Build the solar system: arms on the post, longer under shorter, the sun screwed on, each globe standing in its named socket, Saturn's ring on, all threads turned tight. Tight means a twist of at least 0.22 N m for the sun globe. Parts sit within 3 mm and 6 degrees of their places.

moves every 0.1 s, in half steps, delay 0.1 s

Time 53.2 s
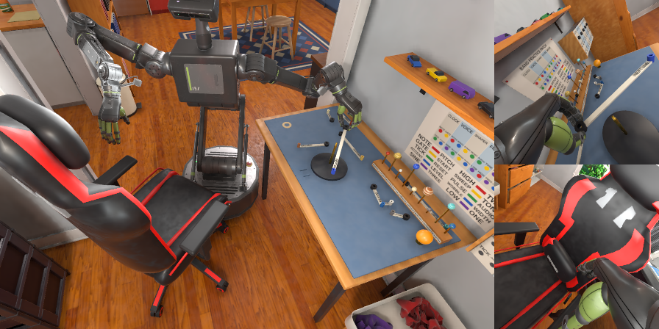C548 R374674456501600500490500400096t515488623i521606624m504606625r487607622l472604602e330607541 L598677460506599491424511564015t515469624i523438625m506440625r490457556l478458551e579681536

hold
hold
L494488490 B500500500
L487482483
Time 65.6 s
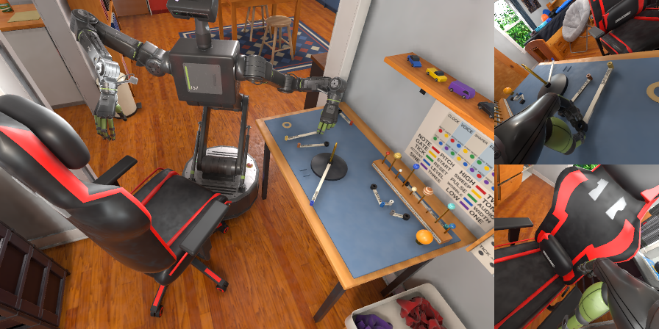C548 R371674459501600500487500401096t515488623i521606624m504606625r487607622l472604602e330606543 L590718507493600502531500595015t515468624i524436625m506441625r490458556l478458551e551694573

L498508498
L500508498
L500508498
L498508498
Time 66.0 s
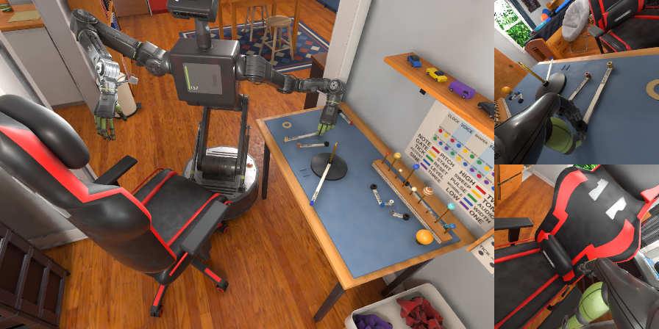C548 R371674459501600500487500401096t515488623i521606624m504606625r487607622l472604602e330606543 L590721507493600502531500595015t515468624i524436625m506441625r490458556l478458551e551695572

L498498498t501482494i498510497m500508496r500499500
Lt501481493
L500498498m500509496
Lt501481494
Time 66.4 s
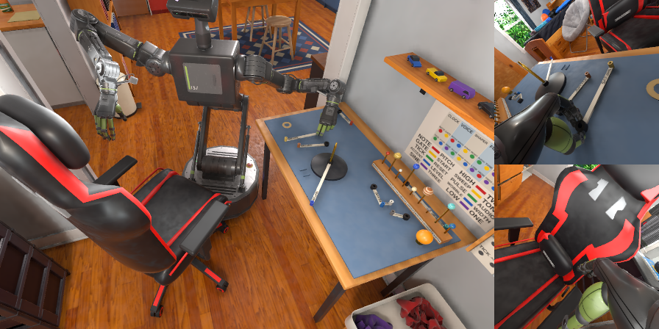C548 R371674459501600500487500401096t515488623i521606624m504606625r487607622l472604602e330606543 L590721507493600502531500595015t515468623i523436625m506441625r490457556l478458551e551695572

hold
hold
Lt501488496i499507498m499506497
Lt500497499i500502499m500501499
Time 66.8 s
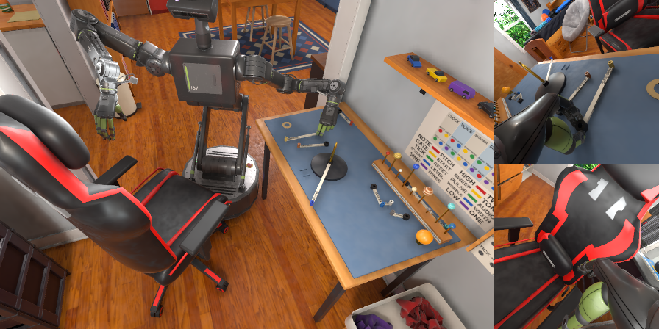C548 R371674459501600500487500401096t515488623i521606624m504606625r487607622l472604602e330606543 L590721507493600502531500595015t516468624i523436625m507441625r490457556l478458551e551695572

Lt500502500i500498500m500498500
Lt500503500i500496500m501496500
Lt500506500i500493500m500491500r500500501l500500501
Lt500508500i500492500m500488500r500501502l500502504
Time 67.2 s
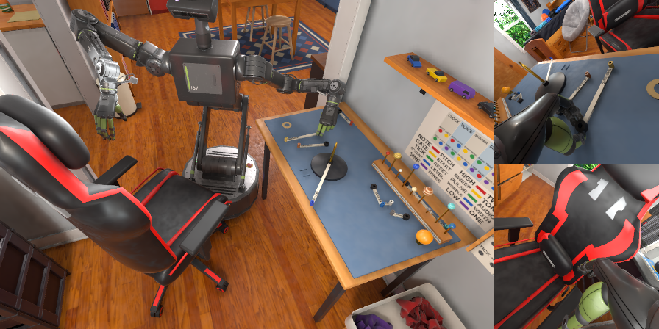C548 R371674459501600500487500401096t515488623i521606624m504606625r487607622l472604602e330606543 L590721507493600502531500595021t515471624i524433625m507438625r490457556l478458551e551695572

Lt500506500i500497500m500492500r500502506l500501503
Lr500501504l500501504
hold
Lt500500501i500501501r500500502l501502504
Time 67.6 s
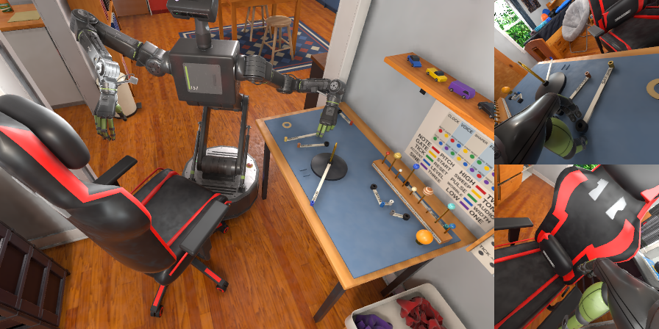C548 R371674459501600500487500401096t515488623i521606624m504606625r487607622l472604602e330606543 L590721507493600502531500595034t515477624i524429625m507428625r490459561l478459555e551695572

hold
L498496498r500500502l501501503
L498488498t500501500i500499500m500499501r500500502
L500468500500496498500
